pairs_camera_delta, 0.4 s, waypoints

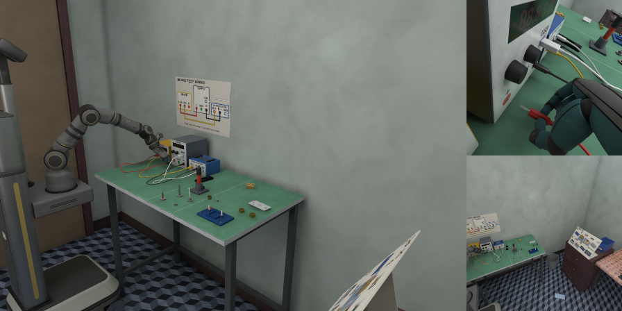R -374 49 1907, 14 78 61, 69 37 -62, 1, tips 15 29 90, 16 47 92, 5 38 52. Base. Camera 649, 2 -95 -30

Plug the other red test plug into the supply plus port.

position x=+13 y=-4 z=+15 rotation rx=+0.0 ry=+0.0 rz=-0.1 grip=-1 thumb thumb_x=+1 thumb_y=+7 thumb_z=-3 index index_x=+1 index_y=-7 index_z=-3 middle middle_x=+0 middle_y=+0 middle_z=+1 | base forward=+0 left=+0 turn_left=+0.0
